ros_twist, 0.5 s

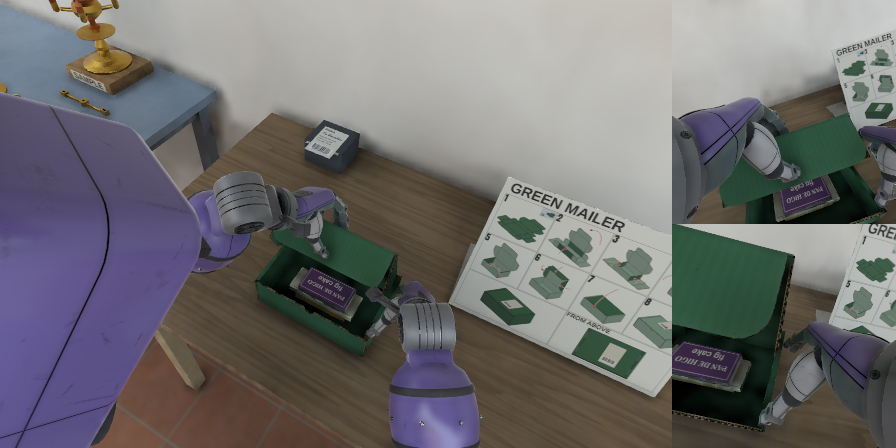R 587 -101 83, -10 35 -93, 100 3 -10, 96, tips 17 -14 122, 23 106 124, 6 106 125, -10 40 66. L 575 39 214, 19 -31 -93, -97 -21 -12, 50, tips 16 -12 125, 23 -77 126, 7 -78 126, -10 -40 66. Base. Camera 210 -216 788, 53 36 -77, 62 -78 6

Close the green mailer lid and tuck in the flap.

right_twist: {linear: {x: 0.000, y: 0.000, z: 0.000}, angular: {x: 0.00, y: 0.00, z: 0.00}}
right_gripper: {position: 0.090}
right_thumb: {thumb_x: 0.000, thumb_y: 0.000, thumb_z: 0.000}
right_index: {index_x: 0.000, index_y: 0.000, index_z: 0.000}
right_middle: {middle_x: 0.000, middle_y: 0.000, middle_z: 0.000}
right_ring: {ring_x: 0.000, ring_y: 0.000, ring_z: 0.000}
left_twist: {linear: {x: -0.021, y: -0.004, z: -0.017}, angular: {x: 0.02, y: -0.10, z: 0.04}}
left_gripper: {position: 0.021}
left_thumb: {thumb_x: 0.002, thumb_y: -0.026, thumb_z: -0.004}
left_index: {index_x: 0.000, index_y: 0.015, index_z: -0.002}
left_middle: {middle_x: -0.001, middle_y: 0.018, middle_z: -0.004}
left_ring: {ring_x: 0.000, ring_y: 0.000, ring_z: -0.011}
cmd_vel: {linear: {x: 0.000, y: 0.000}, angular: {z: 0.000}}
